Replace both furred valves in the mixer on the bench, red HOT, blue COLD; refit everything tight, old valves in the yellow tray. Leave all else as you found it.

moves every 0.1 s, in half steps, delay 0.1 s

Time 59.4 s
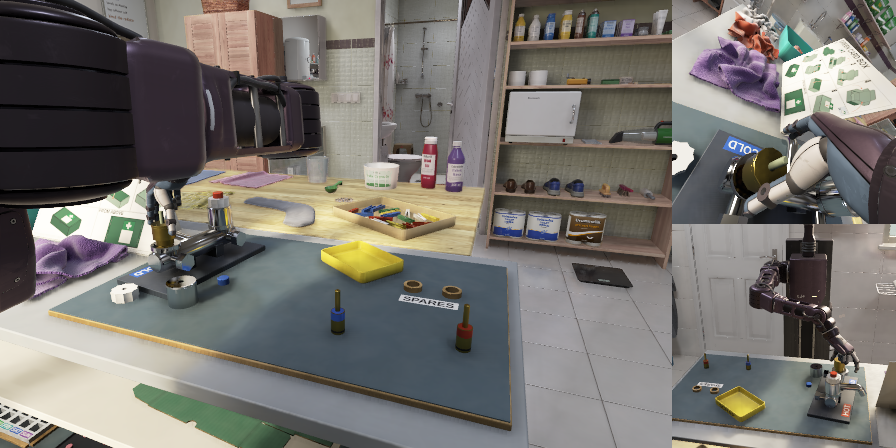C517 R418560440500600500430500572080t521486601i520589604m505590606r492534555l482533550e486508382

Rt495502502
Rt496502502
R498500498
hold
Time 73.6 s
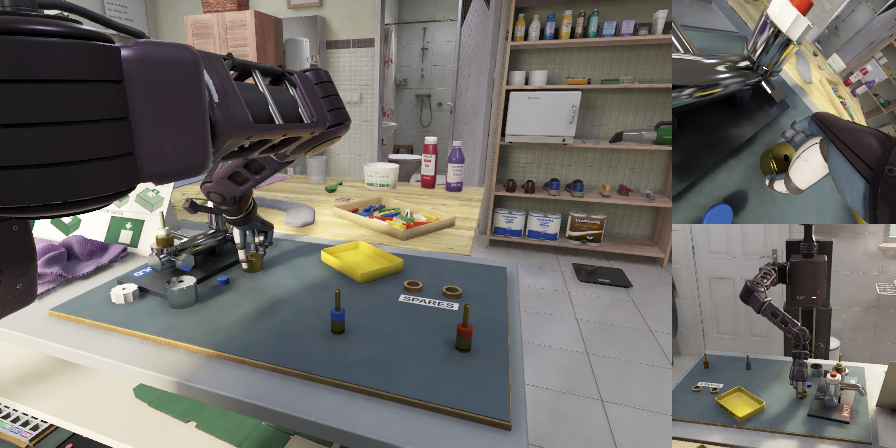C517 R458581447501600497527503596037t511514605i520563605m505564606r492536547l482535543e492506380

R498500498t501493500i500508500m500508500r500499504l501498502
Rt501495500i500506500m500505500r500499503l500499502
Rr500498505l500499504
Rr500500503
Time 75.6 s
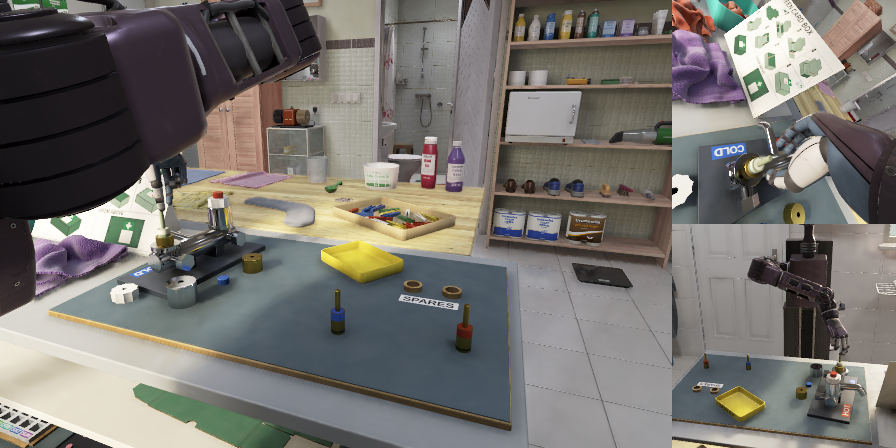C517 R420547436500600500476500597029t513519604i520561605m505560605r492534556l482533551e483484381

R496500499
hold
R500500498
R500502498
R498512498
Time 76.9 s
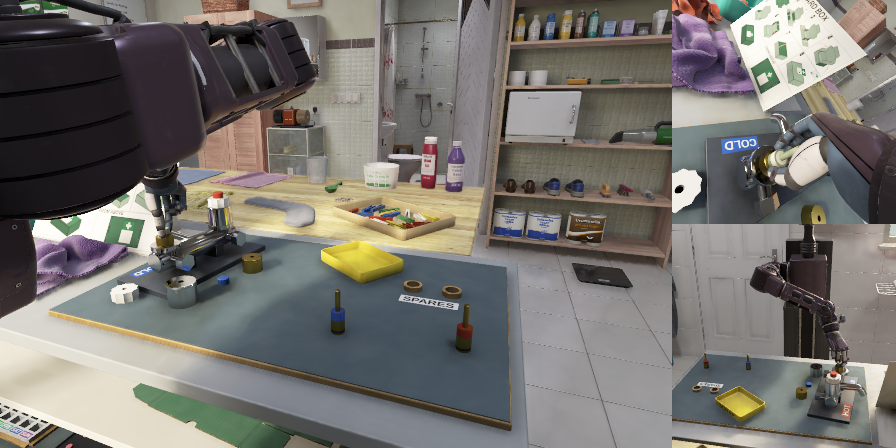C517 R419560436500600500475500597019t513523604i520554606m505555605r492534556l482533551e481492383

Rt500503500i500499500m501500500
Ri500497499m500499499r500500499l500500499
Rt501510497i499493498m500495498r500500498l500500498
Rt501518493i498489496m499490496r500500497l501500498
R498496498t502520492i498488496m500489496l501501498
R500490498t502520493i498488496r500500498l501501498
R500484498r500500498l501500498
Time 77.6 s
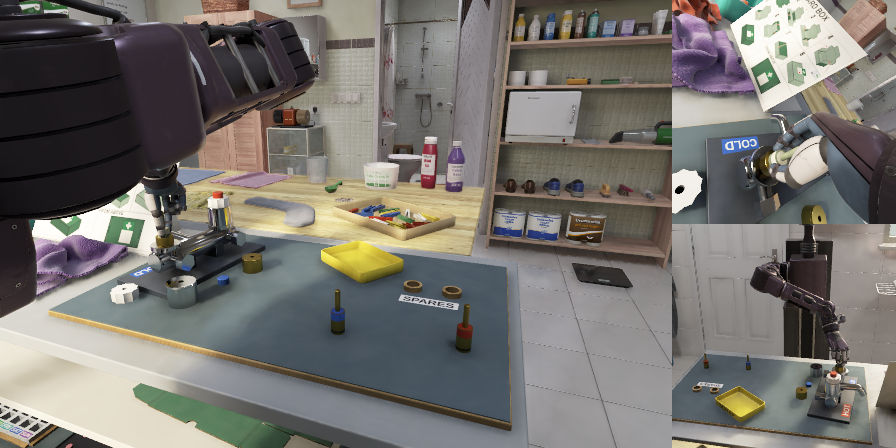C517 R419560436500600500475500597013t513526604i521552605m505553605r492534553l482533548e481492383

R498478498r500500498l500500498
R498474498m499489495r500500498l500500498
R498470498
R498468498r500500498l500500498
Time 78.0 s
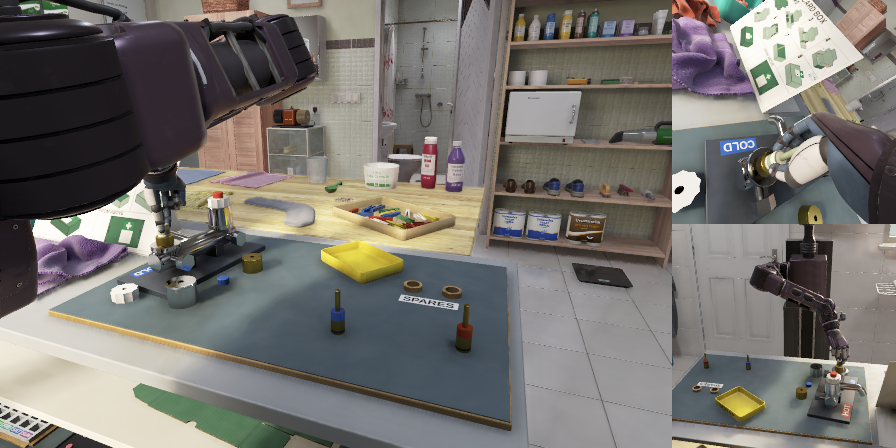C517 R419558436500600500475500597013t513526604i521551605m505552605r492534551l482533546e481491382

R498460498
R499466496
R499482496t502520492m500490496r500501498l500501499
R500498498
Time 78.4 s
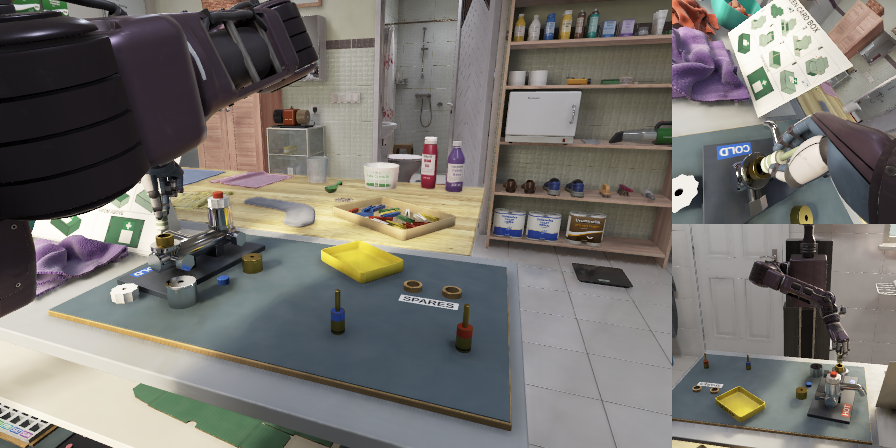C517 R419551436500600500475500597013t513526604i521551605m505552605r492534549l482533544e482487382

R498504500
hold
R502500498
R516494499r500501499l500501499
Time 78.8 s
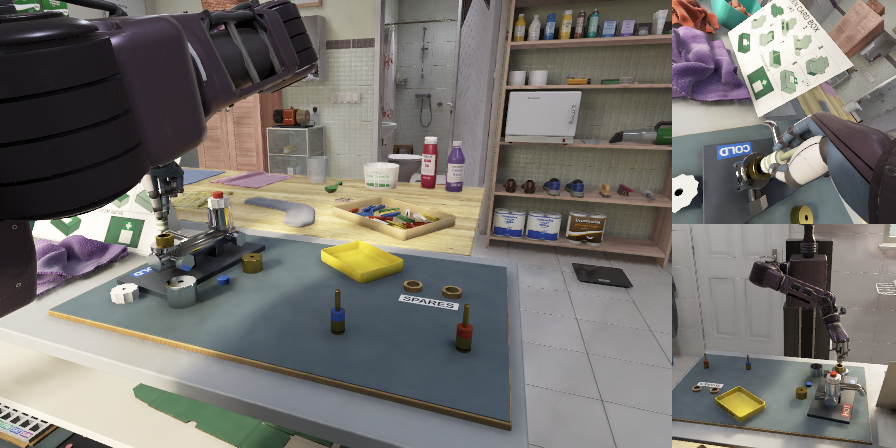C517 R419552436500600500475500597013t513526604i521551605m505552605r492535548l482534543e482487382

R537488501500502500500
R566486504502506500500e547484479
R592486503502512500500t501519493r499501500e558484473
R609492504502518498500e571490464
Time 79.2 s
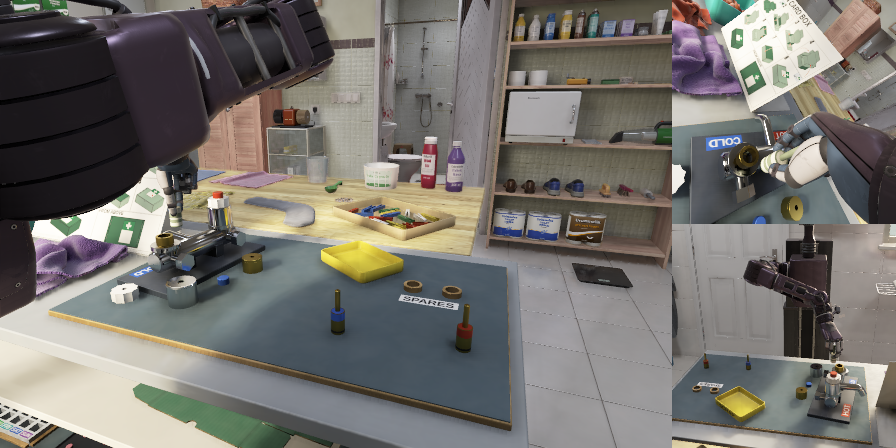C517 R428550437500600501478499598013t513526604i521551605m505552605r492535547l482535542e487486380

R617498504504520497500e570498462
R619506506504520497500e568504461
R619510506504520497500e564506459
R617514504504522497500e560512460
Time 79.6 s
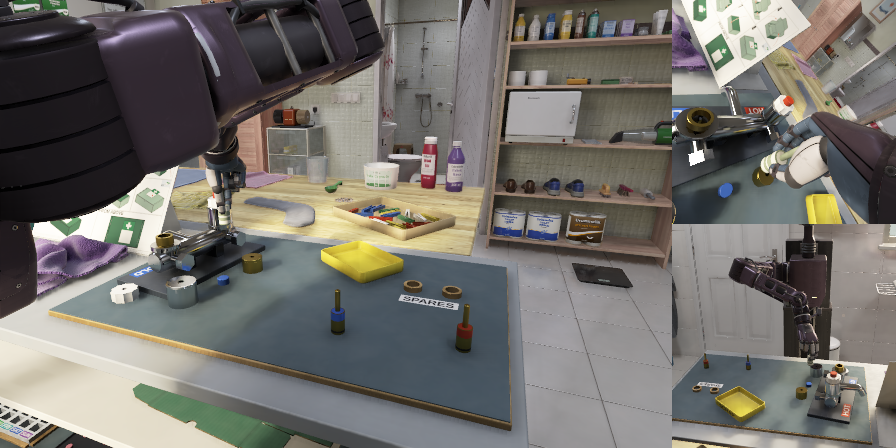C517 R451550438501600503490497600013t513526604i521551605m505552605r491536547l482535542e500485373

R617518504504522497500e554514461
R617522504504522497500e550518462
R617524506504522497500e546522463
R615526507506522497500e540524466
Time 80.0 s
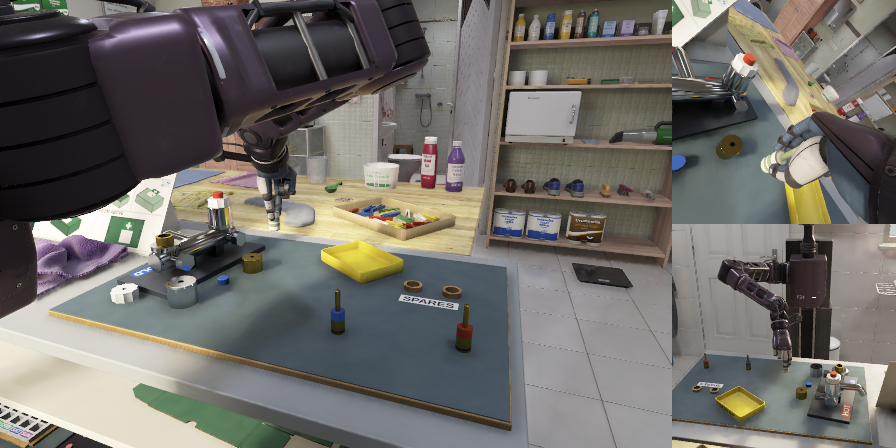C517 R474554439503600504505495600013t513526604i521551605m505552605r491536547l482535542e511488365

R615530505504522497500e535524469
R613534505504520497500e529524472
R611536505504520497500e524526477
R605538505504518497500
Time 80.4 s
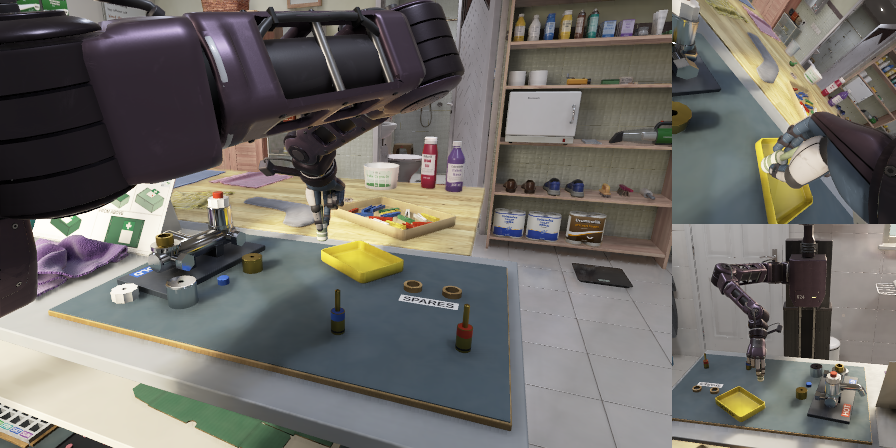C517 R496560440505600506518493598013t513526604i521551605m505552605r491536547l482535542e518492359

R593538505504514497500
R568538503502508498500
R541536502502504498500
R516534501t503519493m499490495
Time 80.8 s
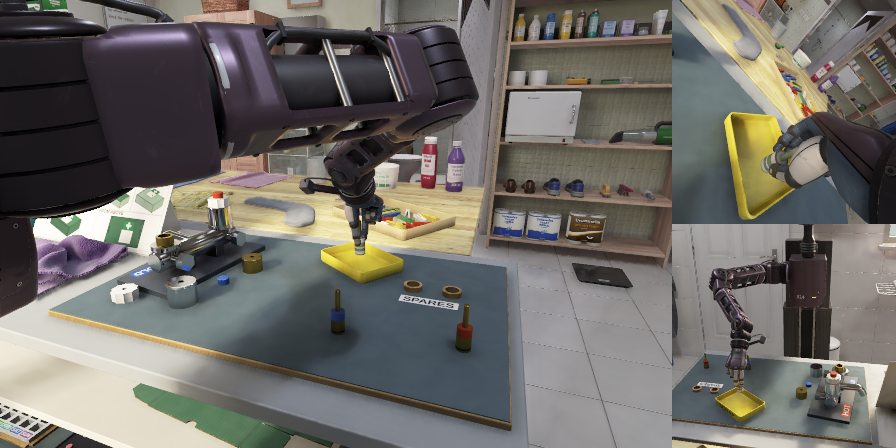C517 R514569441507600507526491596013t513526604i521551605m505552605r491536547l482535542e521499356

R504534499t502514495i498492497m499492496
R498530498t501505499i499497499m500497499
R498526498t499499500i500501500m501501500
R498516498t499497500i500503500m501504500
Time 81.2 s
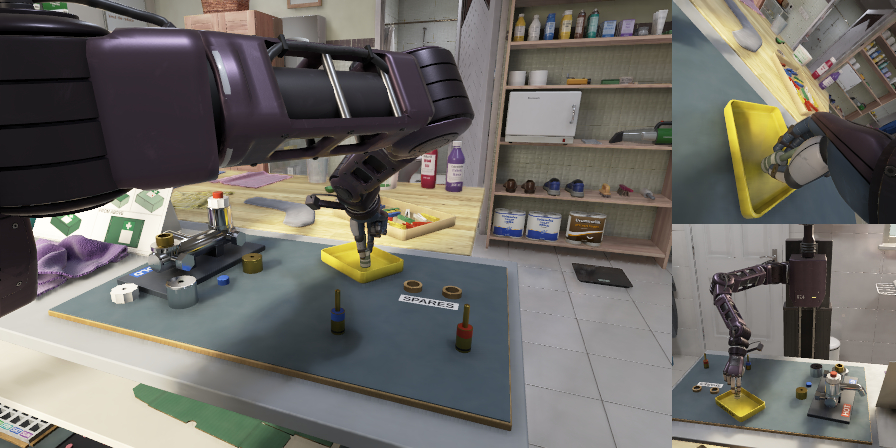C517 R515574442507599508527491596015t513525604i520552605m505552605r491536547l482535542e521502357

Rt500496500i500505500m500506500
R498498498t500493500i500510500m500508500r500498502l500499503
Rt500495500i500507500r501497503l500499502
Rm500503500r500500504l501498505
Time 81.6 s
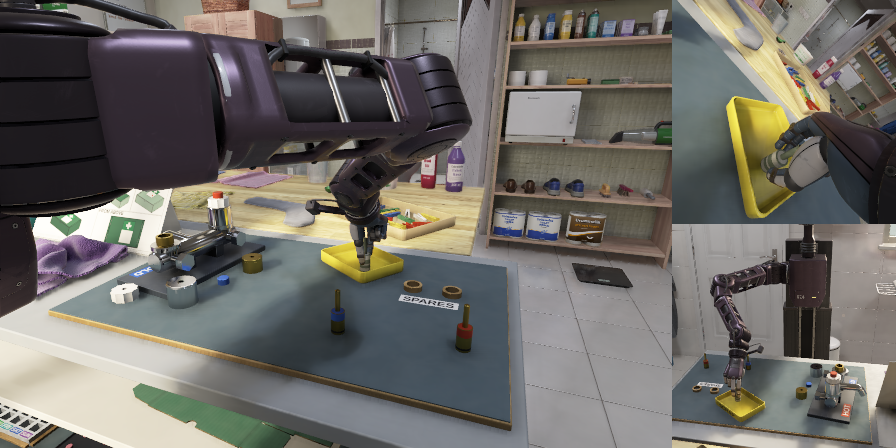C517 R514576442507599508527491596028t513519604i521559606m505560605r491535548l481535544e520504357

Rr500500503l500499502
R498496498m500499500r500500502l501498503
R498480498r500500502l501499502
R498460498r500500502
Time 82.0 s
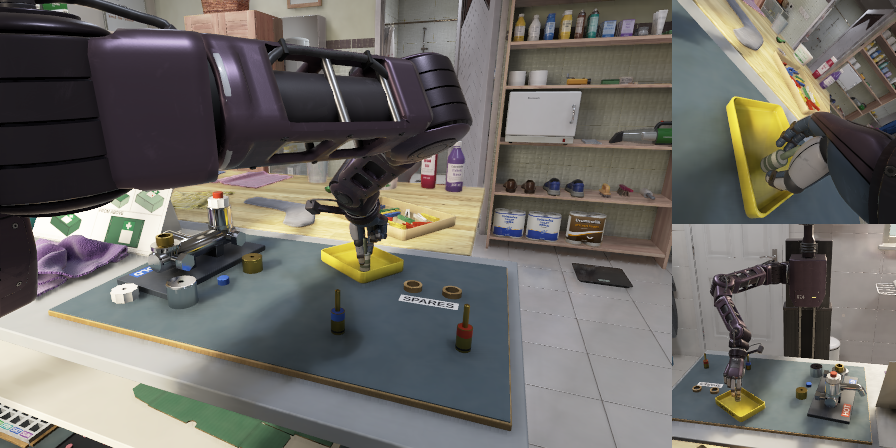C517 R515575441507599508527491596031t513517604i521561605m505561605r492534552l482532548e521503357

R498440498i499500500l500500501e505462493
R495434495r500500502l500500501e506456489
R491442473e516460475
R484456446498498502500l500500501e528468454
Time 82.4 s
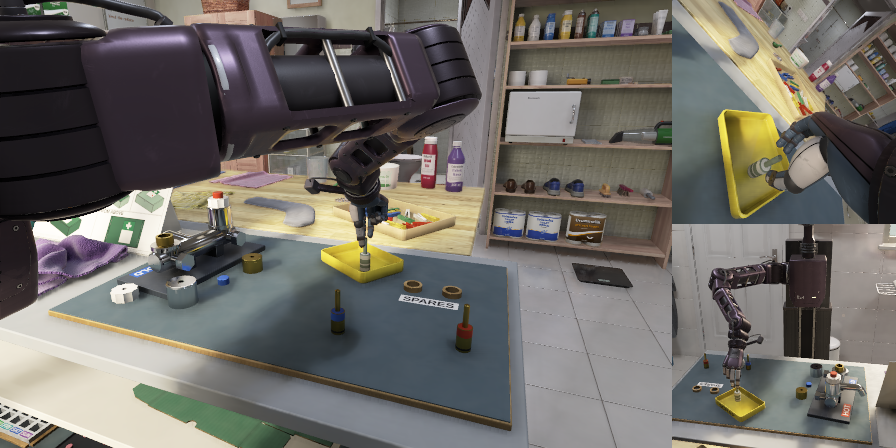C517 R514565441507599508527491596031t513517604i520561605m505561605r492534554l482532549e521498356

R477472413496494503500r500500501
R471480389495492505500
R464488376493490505500
R464494375493490505500
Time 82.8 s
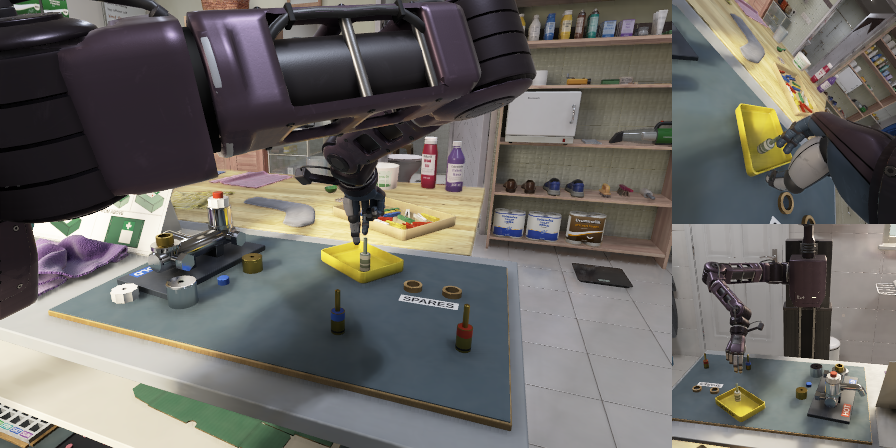C517 R509560421505600506523493597031t513517604i520561605m505561605r492534555l482532550e530493339

R464502373493490505500
R464508376493490505500
R468512386493492505500
R471516402494492503500
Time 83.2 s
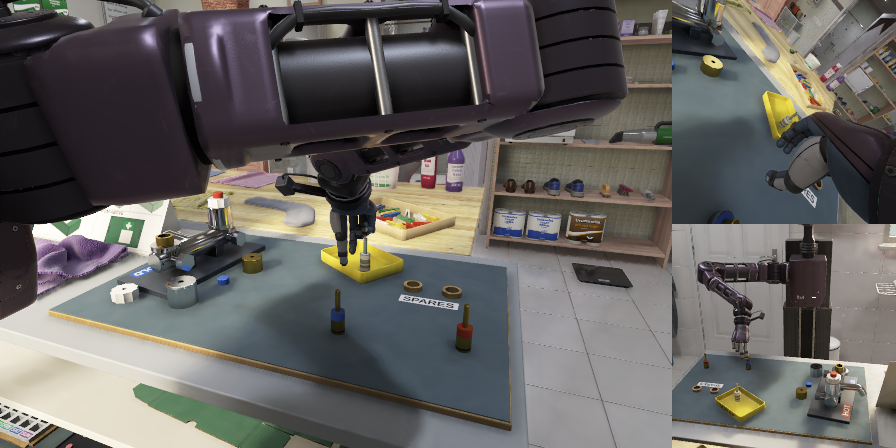C517 R503561398501600502517498599031t513517604i520561605m505561605r492534555l482532550e536497321

R478518427
R485516452496498501500
R491510475
hold
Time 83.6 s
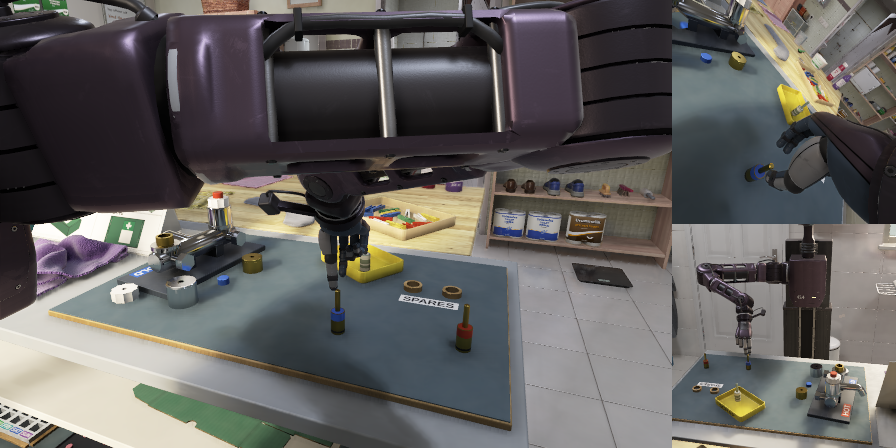C517 R500563388500600501515499599031t513517604i520561605m505561605r492534555l482532550e537500313

hold
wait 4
R498500502
hold
hold
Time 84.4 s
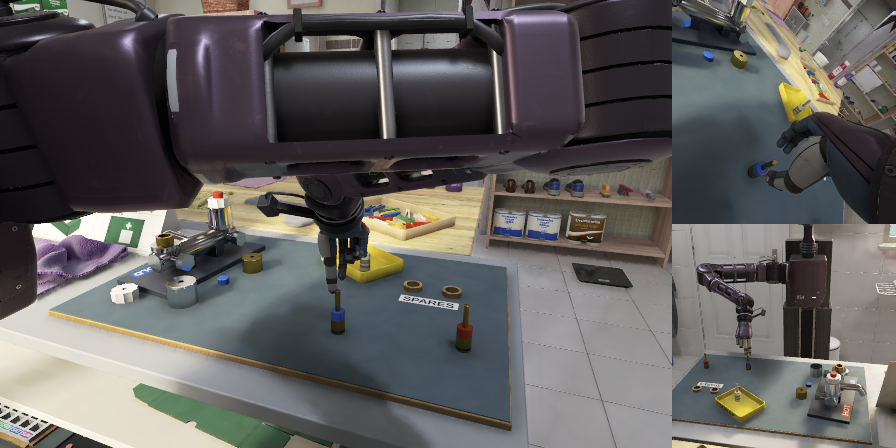C517 R500564387500600500515500599031t513517604i520561605m505561605r492534555l482532550e537500313

hold
R500512500
R504526501
R504544501
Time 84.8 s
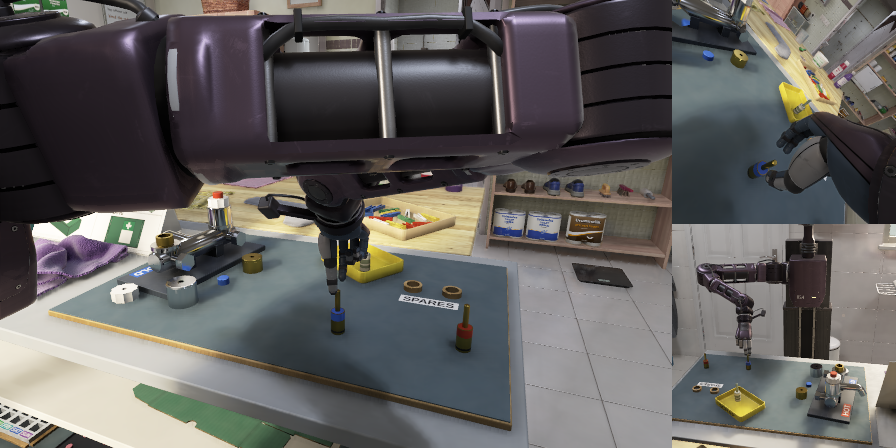C517 R500565387500600500515500599031t513517604i520561605m505561605r492534555l482532550e537500313

R500552500t500505500i500495500m500495500
R498552500
R498544500i500494500m500495500
R498526500t500504500i500494500m500495500
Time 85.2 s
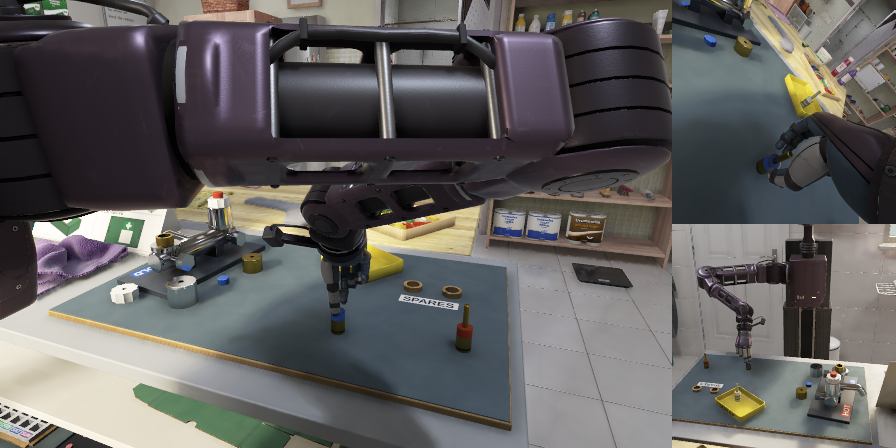C517 R501575387500600500515500599022t513522604i520556606m505556605r492534555l482532550e537504316

Ri500494500m500495500
Rt500504500i500494500m500495500
Rt499500500i500499500m500499500
Rt500507498i500497498m500498498r500500499
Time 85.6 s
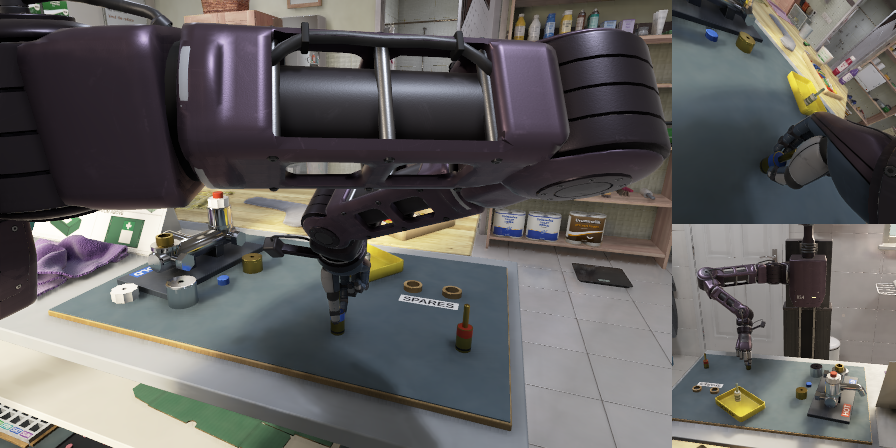C517 R501577387500600500515500599016t513523605i520551606m506552606r492534555l482532550e537504317

Rt501515495i499494497m499495497r500500497l501501498
Rt502519494i499492497m499492497
R498490500t502517495l501500498
R498474500i498491497m500492497r500500498l500500498
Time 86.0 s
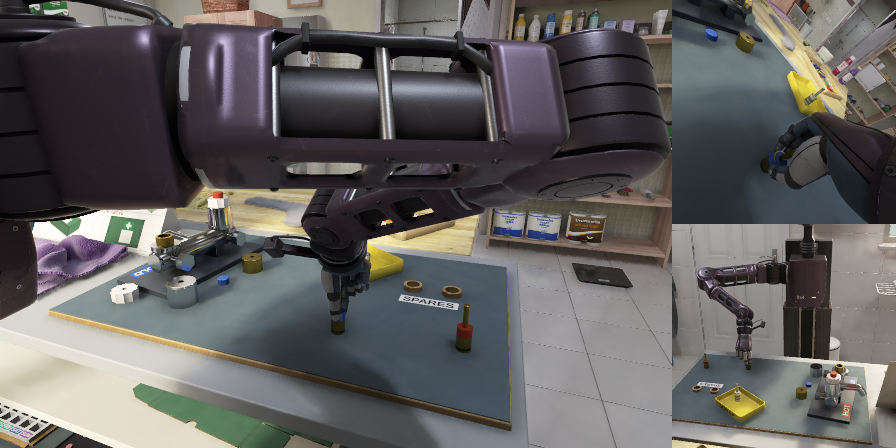C517 R501577387500600500515500599014t513525604i520552605m505552605r492534553l483533548e537504317

R491460504r500500498
R476456513500498500500r500500498l500500498
R450458528500494500500
R427458544500490500500r500500498l500501498
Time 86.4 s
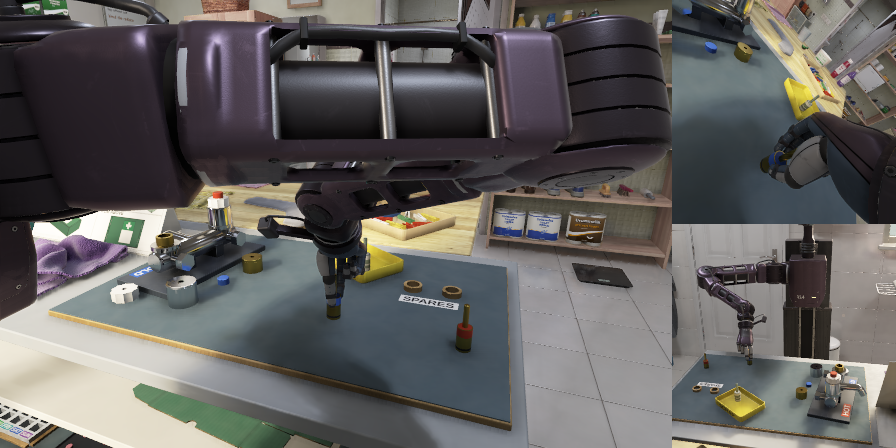C517 R497569390500600500514500599014t513525604i519552605m505552605r492534551l482533546e536502319

R406462554500488500500
R399464558500486500500
R397468558500484500500r500501498l500501499
R397468560500484500500
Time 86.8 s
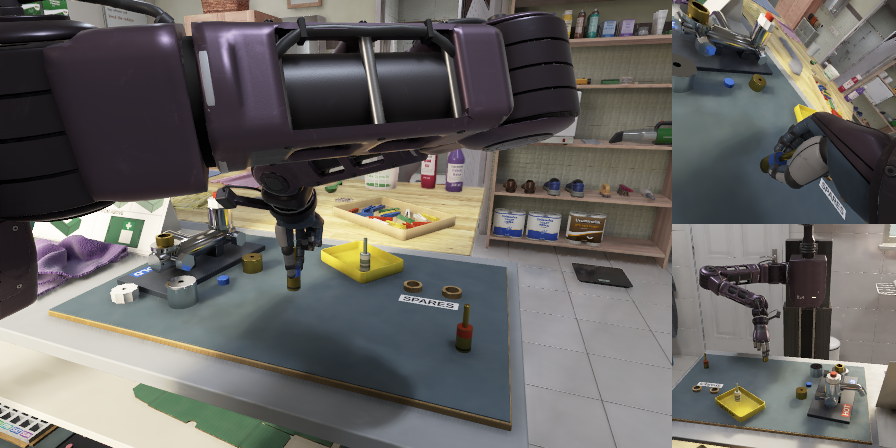C517 R482563399500600500506500600014t513525604i519552605m505552605r492534549l482534544e533499334

R397470560500484500500e442476603
R395472561502484500500e439474595
R395472559502484500500e428476591
R395474559500484502500e428482581
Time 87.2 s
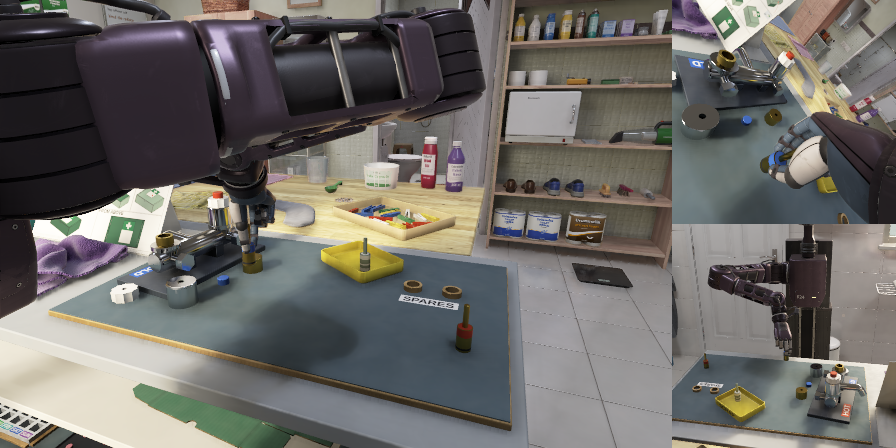C517 R462557411501600500495500600014t513525604i519552605m505552605r492535548l482535543e522494354

R395476561500484502500r500501499l500501499e421486576
R395478561500484502500e419488568
R395478559502484500500e416490563
R395478559502484500500e411494558
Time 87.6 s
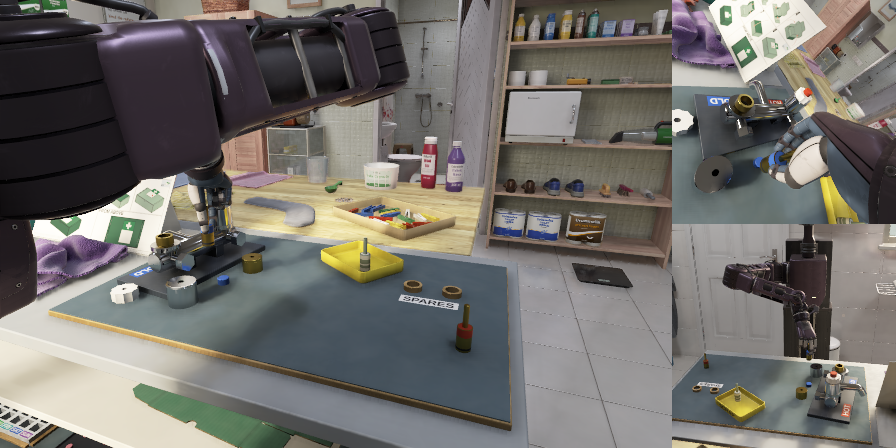C517 R440553424500600499484501599014t513525604i519552605m505552605r492536547l481536543e503491372

R401482555502486500500e416498549
R412488549500490500500e422502539
R430492538500494500500e436504528
R450494528e453502519
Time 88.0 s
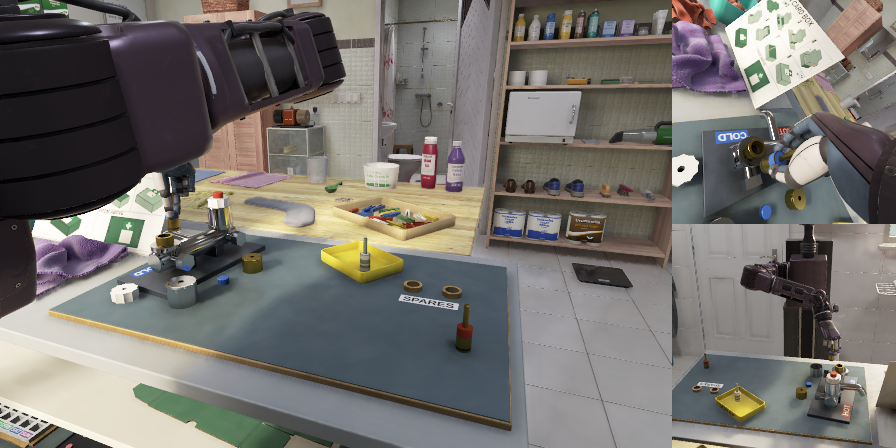C517 R424550433500600499477501597014t513525604i519552605m505552605r492536547l481536543e491490379

R470496516502498502500
hold
hold
hold
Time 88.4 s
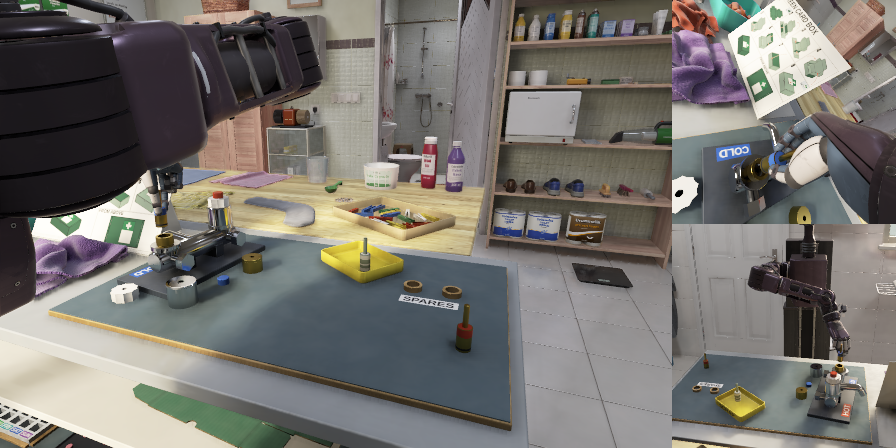C517 R419550436500600500475500597014t513525604i519552605m505552605r492536547l481536543e484491382

hold
hold
hold
R499498496
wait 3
R498510498502500498500
